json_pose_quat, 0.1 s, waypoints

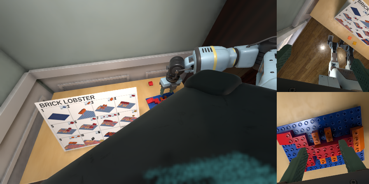R 350 -406 98, -1 1 -100, -31 -95 -1, 57. L 370 333 634, 0 0 -100, 0 -100 0, 110. Base. Head -35 54. Camera 148 -42 612, 48 -34 -81, -58 -82 0
{"right": {"position": [0.350, -0.406, 0.098], "rotation": [0.004, -0.987, 0.158, 0.003], "gripper": 0.057}, "left": {"position": [0.370, 0.333, 0.634], "rotation": [0.000, 1.000, 0.000, 0.001], "gripper": 0.110}, "base": [0.000, 0.000, 0.000], "head": [-0.614, 0.942]}

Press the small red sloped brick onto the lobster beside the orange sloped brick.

{"right": {"position": [0.441, -0.418, 0.077], "rotation": [0.004, -0.988, 0.152, 0.003], "gripper": 0.053}, "left": {"position": [0.371, 0.333, 0.634], "rotation": [0.000, 1.000, 0.000, 0.000]}, "head": [-0.611, 0.940]}
